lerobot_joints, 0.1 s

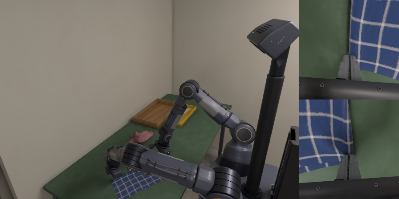R joints -15 59 -16 100 -53 18 -6, 517 -167 22, 23 -11 -97, 86 -45 26, 2. L joints 9 75 22 58 -51 44 -89, 669 120 22, 22 -12 -97, -85 46 -25, 2. Torso joints 583. Base. Camera -10 797 922, 48 -78 -40, -86 -51 -4
{"right_j1.pos": -15.0, "right_j2.pos": 59.2, "right_j3.pos": -15.6, "right_j4.pos": 100.1, "right_j5.pos": -53.2, "right_j6.pos": 17.9, "right_j7.pos": -6.1, "right_grip.pos": 2, "left_j1.pos": 8.6, "left_j2.pos": 75.0, "left_j3.pos": 22.4, "left_j4.pos": 58.5, "left_j5.pos": -50.8, "left_j6.pos": 44.3, "left_j7.pos": -89.2, "left_grip.pos": 2, "t1.pos": 582.6, "forward.pos": 0.0, "left.pos": 0.0, "turn_left.pos": 0.0}

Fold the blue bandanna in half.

{"right_j1.pos": -15.2, "right_j2.pos": 59.3, "right_j3.pos": -15.9, "right_j4.pos": 99.7, "right_j5.pos": -53.0, "right_j6.pos": 18.7, "right_j7.pos": -5.9, "right_grip.pos": 17, "left_j1.pos": 8.2, "left_j2.pos": 75.1, "left_j3.pos": 22.0, "left_j4.pos": 58.0, "left_j5.pos": -51.0, "left_j6.pos": 44.2, "left_j7.pos": -88.5, "left_grip.pos": 17, "t1.pos": 582.5, "forward.pos": 0.1, "left.pos": 0.0, "turn_left.pos": 0.0}
